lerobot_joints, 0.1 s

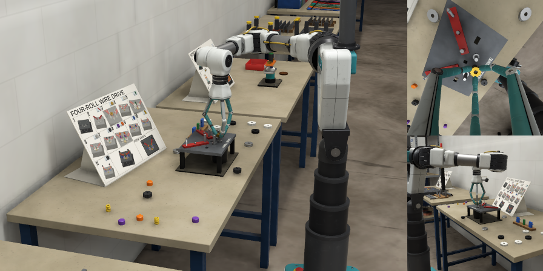R joints 85 54 -87 117 -95 90 75, 415 -168 125, 0 -1 -100, -98 20 0, 21, tips 0 -15 199, 15 9 199, -15 9 199. Torso joints 365. Base. Camera 264 1995 927, 9 -93 -35, -100 -10 -1
{"j1.pos": 84.7, "j2.pos": 53.9, "j3.pos": -87.0, "j4.pos": 117.1, "j5.pos": -95.5, "j6.pos": 89.8, "j7.pos": 74.6, "grip.pos": 12, "thumb_x.pos": 0.0, "thumb_y.pos": -15.4, "thumb_z.pos": 198.6, "index_x.pos": 15.3, "index_y.pos": 9.3, "index_z.pos": 199.0, "middle_x.pos": -15.4, "middle_y.pos": 9.1, "middle_z.pos": 198.9, "t1.pos": 365.1, "forward.pos": 0.0, "left.pos": 0.0, "turn_left.pos": 0.0}

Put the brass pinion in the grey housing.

{"j1.pos": 84.5, "j2.pos": 53.9, "j3.pos": -87.1, "j4.pos": 116.9, "j5.pos": -95.7, "j6.pos": 89.6, "j7.pos": 74.4, "grip.pos": 4, "thumb_x.pos": 0.0, "thumb_y.pos": -6.4, "thumb_z.pos": 195.7, "index_x.pos": 1.9, "index_y.pos": 1.2, "index_z.pos": 194.1, "middle_x.pos": -2.3, "middle_y.pos": 1.0, "middle_z.pos": 194.2, "t1.pos": 365.1, "forward.pos": 0.0, "left.pos": 0.1, "turn_left.pos": 0.0}
